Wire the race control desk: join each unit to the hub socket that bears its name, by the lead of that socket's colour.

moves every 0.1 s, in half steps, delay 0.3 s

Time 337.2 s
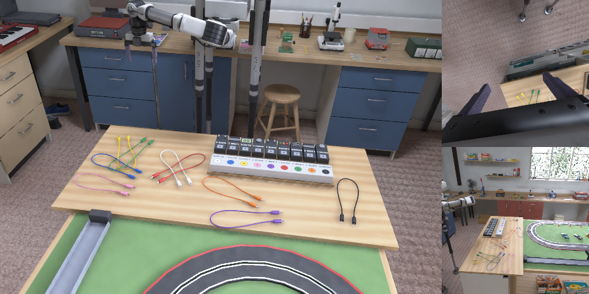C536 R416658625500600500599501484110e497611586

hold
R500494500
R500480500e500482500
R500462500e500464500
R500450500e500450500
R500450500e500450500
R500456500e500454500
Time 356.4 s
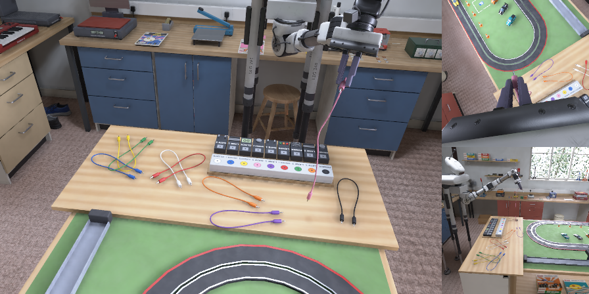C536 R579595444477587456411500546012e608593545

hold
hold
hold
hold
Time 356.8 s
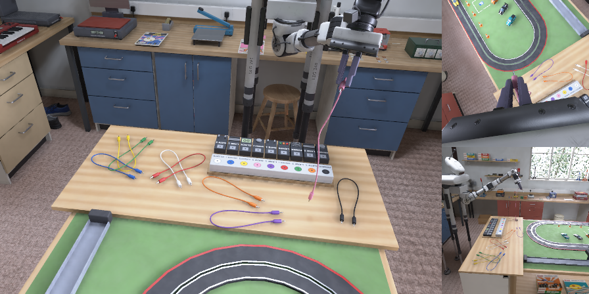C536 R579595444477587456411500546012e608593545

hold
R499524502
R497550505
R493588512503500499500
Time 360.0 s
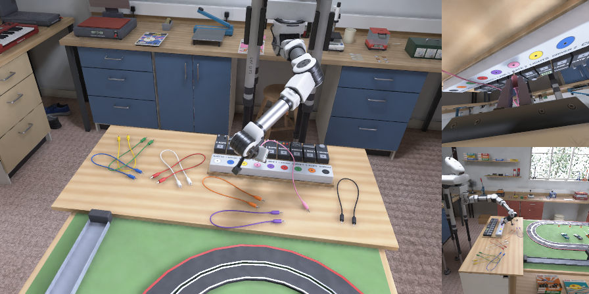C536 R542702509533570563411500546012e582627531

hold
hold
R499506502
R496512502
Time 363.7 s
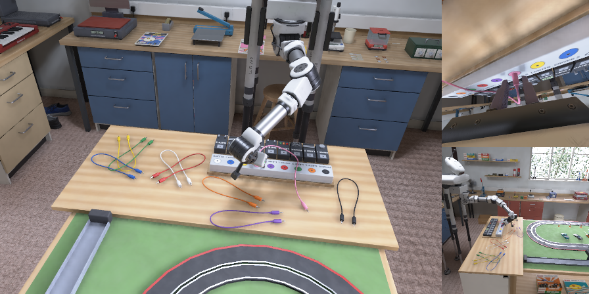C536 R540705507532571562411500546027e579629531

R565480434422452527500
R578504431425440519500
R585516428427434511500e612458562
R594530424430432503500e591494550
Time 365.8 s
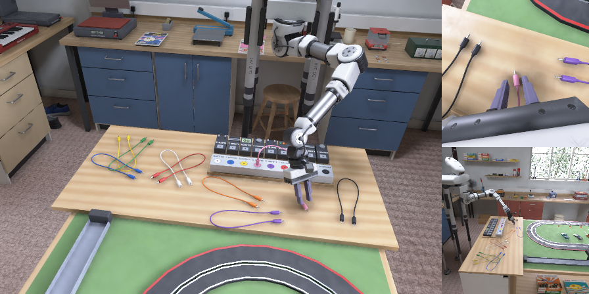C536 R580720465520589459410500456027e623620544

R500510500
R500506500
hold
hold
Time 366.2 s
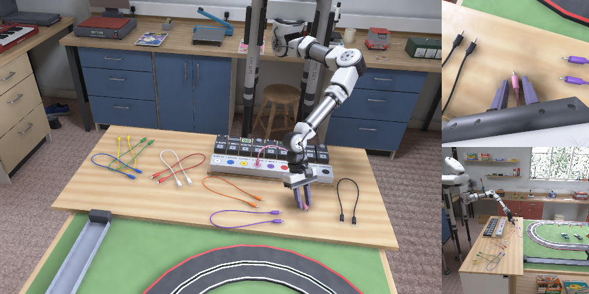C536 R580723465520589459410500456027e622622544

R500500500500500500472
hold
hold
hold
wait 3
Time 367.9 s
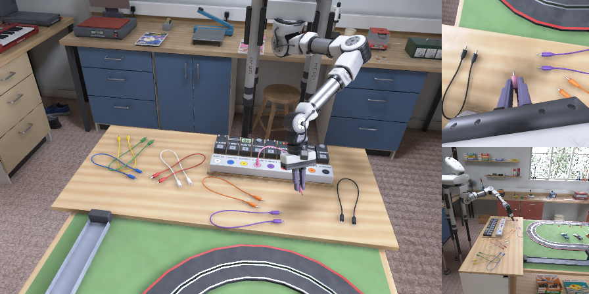C536 R570699469506593464401500484011e625607549

R408434553533590488500
R412446558530592481500
R414456562528592477500
R419466565523590474500
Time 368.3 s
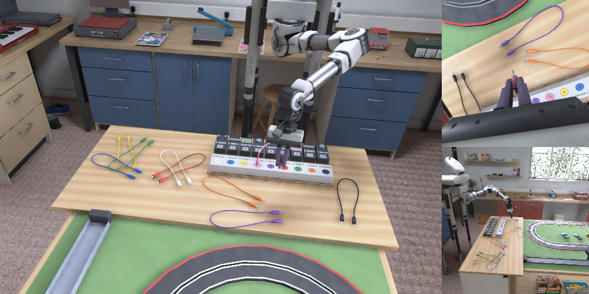C536 R551682478494599487410501543011e618604545

R423472567518588471500
R429482569513590468500
R430492572509590466500
R435502575502590466500
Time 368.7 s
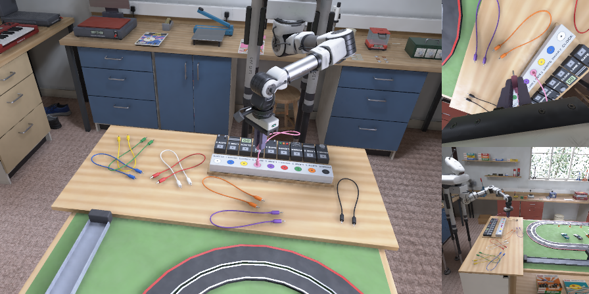C536 R535674491509600504453500588011e601602539

R440510578498588466500
R448522580492588467500
R449532582487588468500
R454544585482588472500e445516494
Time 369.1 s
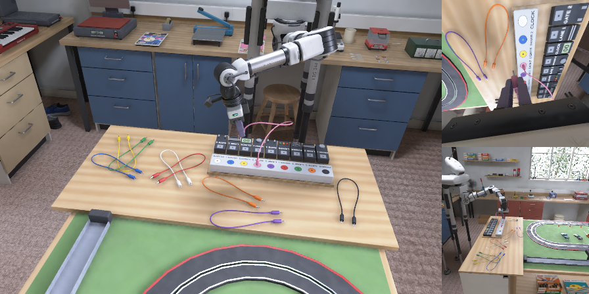C536 R521673506532594495515501599011e585598537

R458554587478588475500e444526491
R464568584475588480500
R469580580473584483500
R478592566479566489500
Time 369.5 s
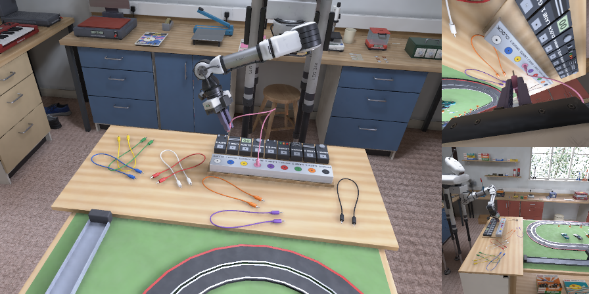C536 R512680523539584462569500572011e572600536

R485594547487544494500
R491576522494522499500
R496552510
R500526500
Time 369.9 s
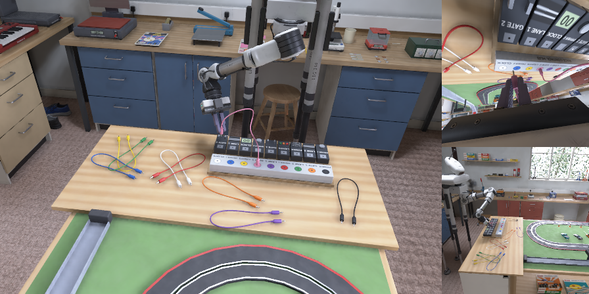C536 R506696537519571433596500528011e558606536

hold
hold
hold
hold
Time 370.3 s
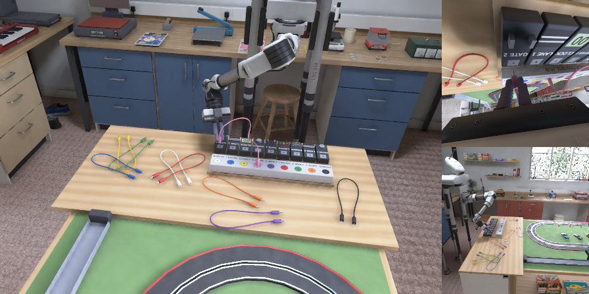C536 R506706539515570430598500522011e555611536

R503506507503500499500
R504510512506500501500
R503512511
R500510504
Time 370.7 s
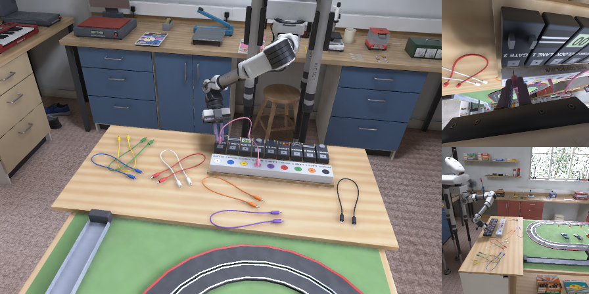C536 R506706539515570431598500522011e555611536

R500512500
R500512500
R500512500
R500516500
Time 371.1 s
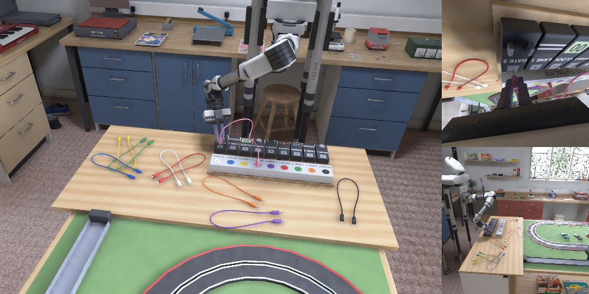C536 R506708541515572433598500522011e555613535

hold
hold
hold
hold
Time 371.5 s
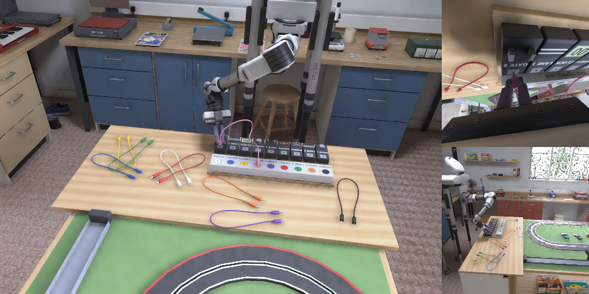C536 R506710541515572433598500522011e554614535

R499512497
R501522498
R501528498
R501530498
R501526498
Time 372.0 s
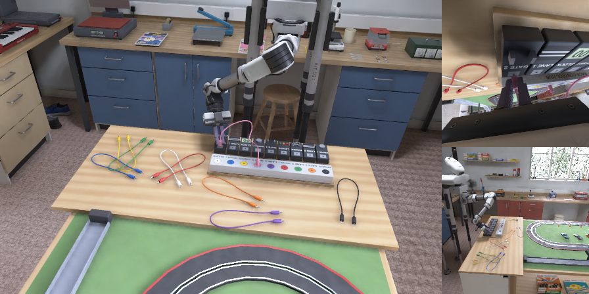C536 R506711541515572432598500522011e554615535

R501524498
R501514498
R501504498
R501500498
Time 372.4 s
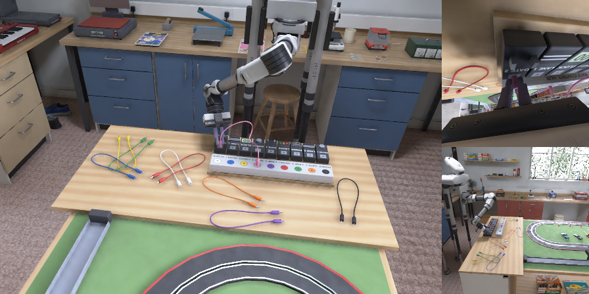C536 R506712541515570431598501522011e552616535

hold
hold
R501498498500500500517
hold
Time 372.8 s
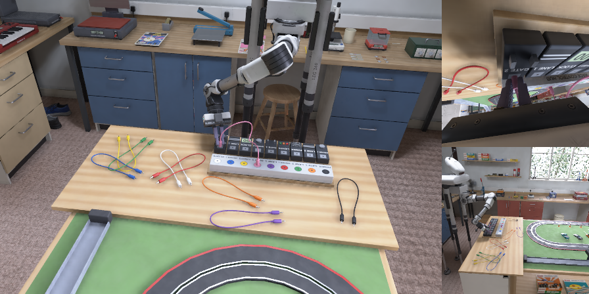C536 R506712541515572432598500522011e554615535

hold
hold
R500500500
hold
R499498502
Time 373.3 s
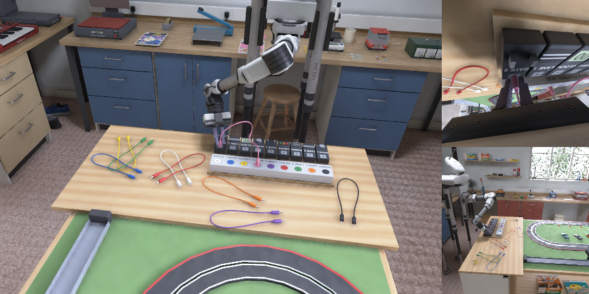C536 R506712541515572432598500522028e554615535

R499478506
R497450512502500501500
R501414517506500501500e538446503
R509390515515500502500e568422507
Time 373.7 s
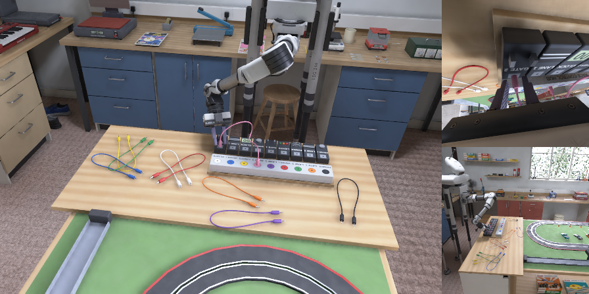C536 R506710542515572432598500522028e554614535

R526382504527500505500e621440502
R541386490537498509500e670482495
R560398471545486511500e690518501
R574410457545472514500e677520518
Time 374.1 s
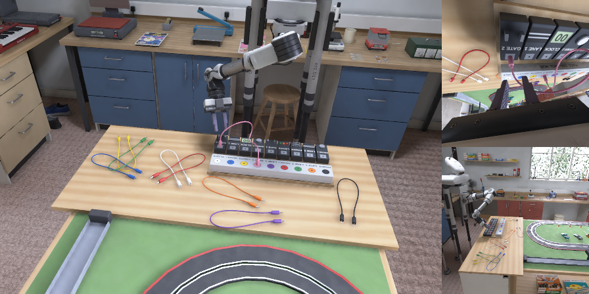C536 R508690544513579440598500521028e567602536

R584426444546452517500
R591440437542436519500
R597460431537426523500e621514547
R599476427532424527500e615520553
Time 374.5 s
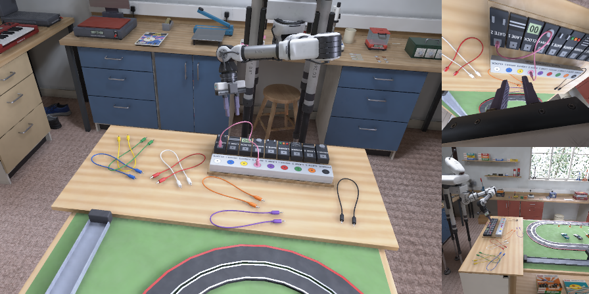C536 R521672537512594468592501538028e603604539

R599488425527422529500
R600498423521424530500
R600508423516426531500
R600516423512428531500
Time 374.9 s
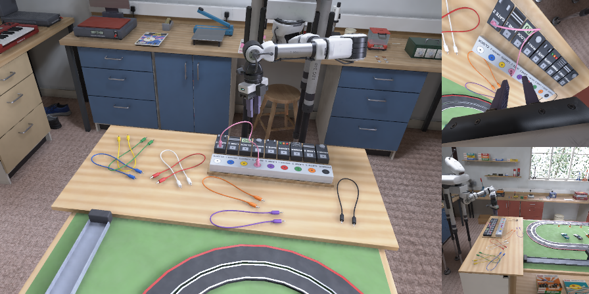C536 R541665523503600497561501579028e626609549

R598524422507428530500
R598532422503430530500
R598540422498432529500
R597544424495434527500
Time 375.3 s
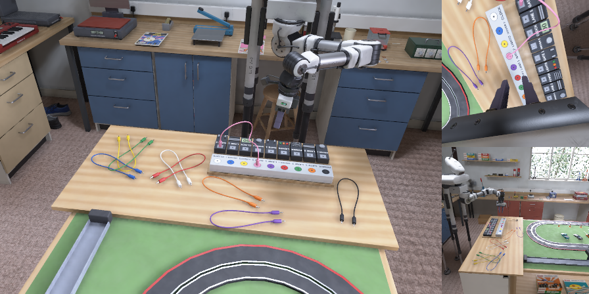C536 R560668507481598503514500599028e643619561

R597548424491434525500
R598550422490434524500
R598554422485434524500
R598556422485436521500
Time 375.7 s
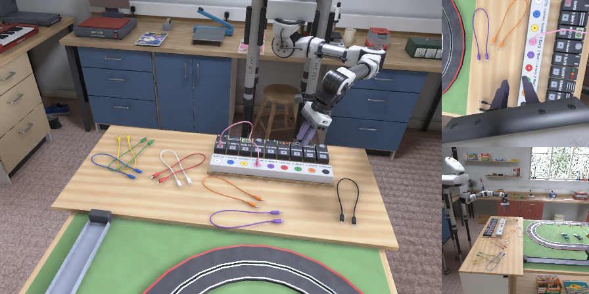C536 R580676491464592487467500594028e653630573

R598560422481436519500
R596564421481436516500e503576533
R592572423477438514500
R586578426476440511500
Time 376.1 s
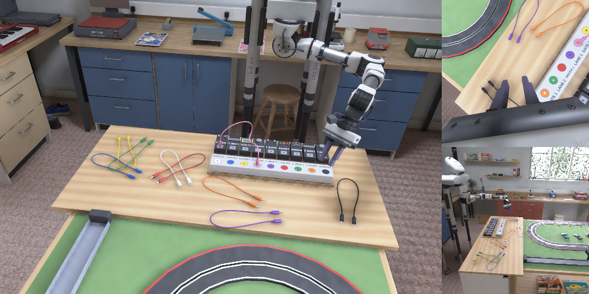C536 R600687475461584461429500570028e657642582

R571582438479450508500
R552580450485464505500
R530566467492480502500
R512546481
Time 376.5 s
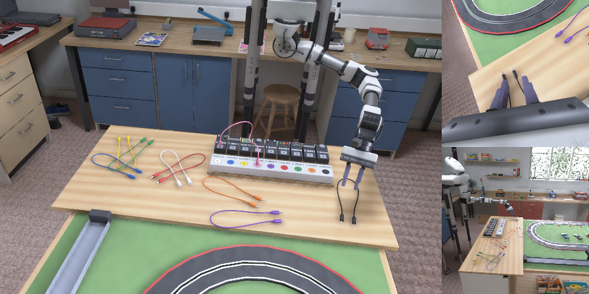C536 R618702461475573437407500537028e656656586

R500524493
hold
hold
R500500500
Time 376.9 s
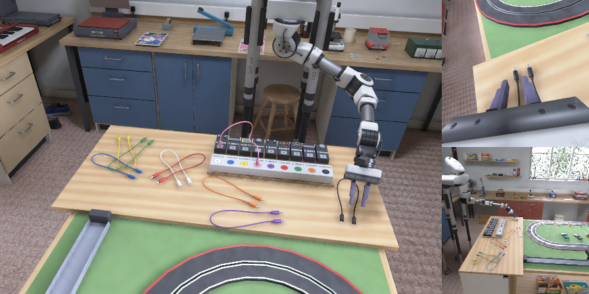C536 R622713456480571432404499528028e653663584

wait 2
R494514475
R488528455
R485536456
R493532474498500499500
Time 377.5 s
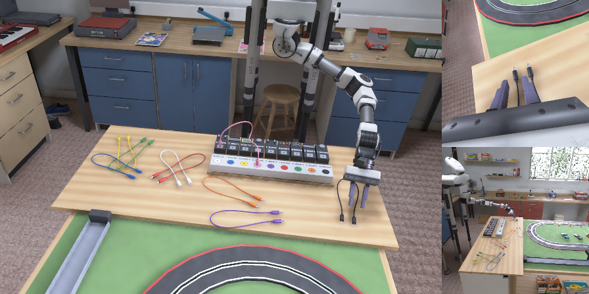C536 R622713456480571432404500528028e652663583

R499524490
R501518498
R500514500
R500512500
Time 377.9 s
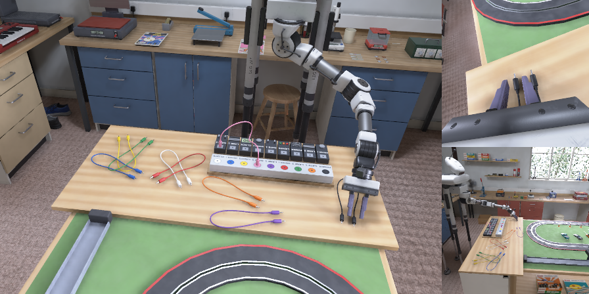C536 R620720448480571432404500529028e647665577

hold
hold
hold
R500502500501500498472
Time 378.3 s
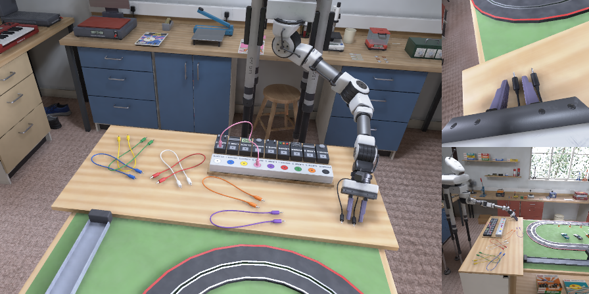C536 R620722448480570432404500529028e647666577

hold
hold
hold
R503502499500500500500
hold
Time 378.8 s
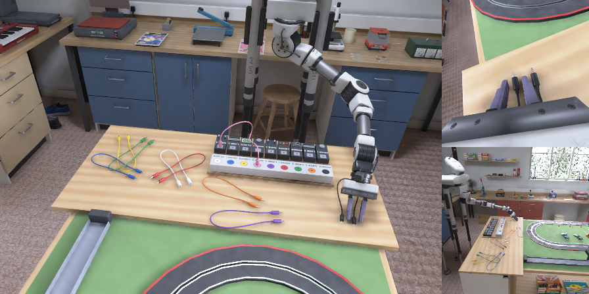C536 R619722448480571432404501529021e647666576

hold
hold
R501490498
R501474498
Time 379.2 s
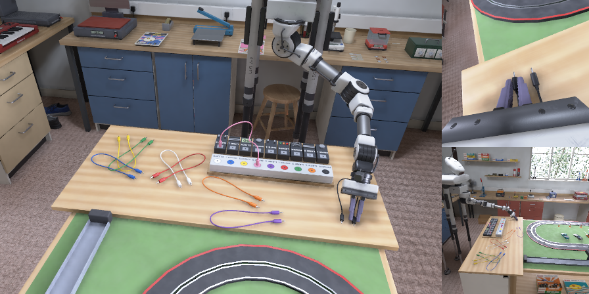C536 R620722448480570432404500529012e647666577

R501452503500498500500
R500438507
R500430512502496501500
R500428514503496499500
R501420517
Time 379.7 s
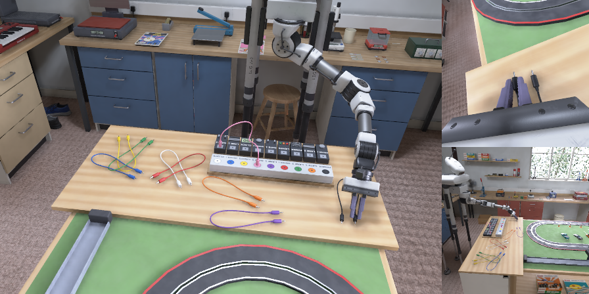C536 R620716449481571432404501528011e649662577

R503406521503498499500
R502386523503496499500
R502372527503494499500
R503364530504494500500
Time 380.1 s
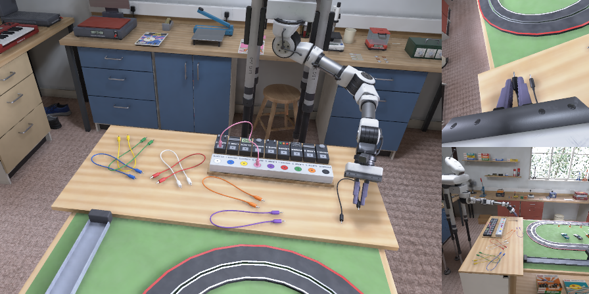C536 R620701452482572432403501526011e653654580

R503364533504496500500
R504364535506496499500
R503366537506496499500
R503364537506496499500
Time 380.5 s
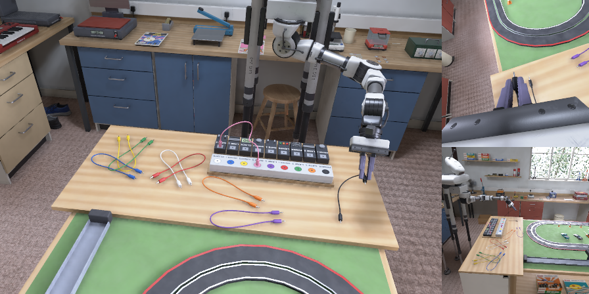C536 R621675458485573434403500522011e658640583

R504364535506496499500
R504364531507496500500
R502364527507496500500
R497366520508494498500
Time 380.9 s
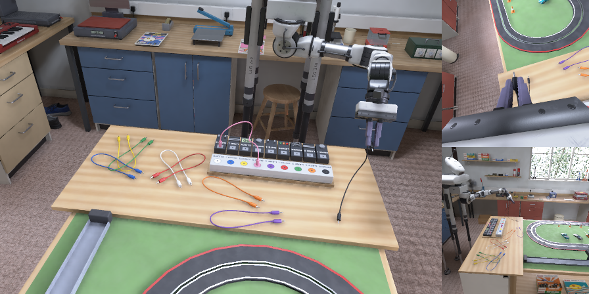C536 R621648465488576436402501520011e659624585

R491370511508494498500
R474392496510494499500
R458414481510496499500
R446430473508496498500
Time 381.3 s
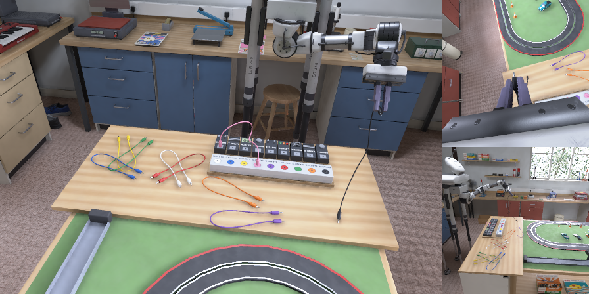C536 R621621470491579440401501516011e655607584

R442434471506494499500
R438436466506494499500e433470433
R431442455506494499500e421474423
R418466442506494499500e409482415
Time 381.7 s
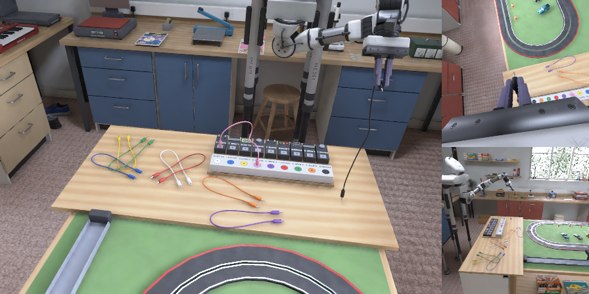C536 R613603467493583445401500513011e645595574

R407486433506494499500e401492417
R410502437504494498500e404500426
R419506445503496499500
R432506453500496500500
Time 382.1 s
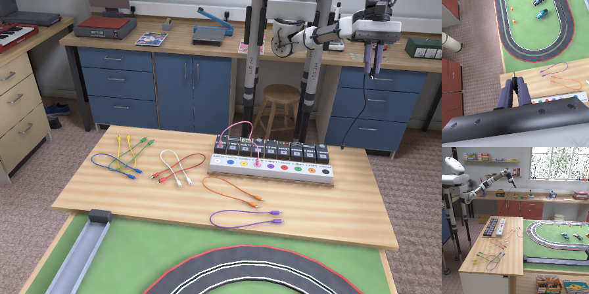C536 R598594457495585448400500509011e627591557

R440502460500496500500
R446502466
R451504469
R465504476500498500500
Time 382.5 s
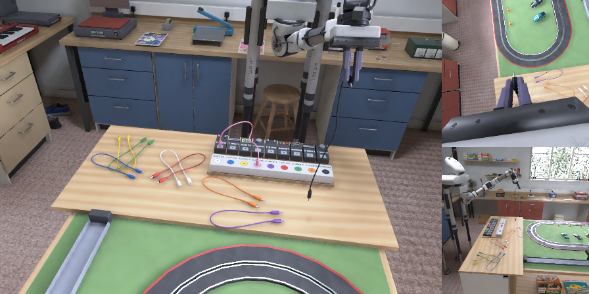C536 R582595447497586450400500506011e610590548

R477502484
R490500494
hold
hold
